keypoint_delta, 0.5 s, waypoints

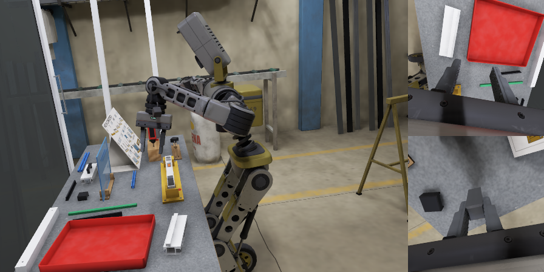R -355 608 2111, 0 100 0, -99 -1 17, 24. L -204 374 1065, -19 97 -17, -98 -18 5, 50. Base. Camera 1436, -2 31 95, 100 8 0

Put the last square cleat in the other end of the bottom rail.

R513389482479500506525501496 L500500500
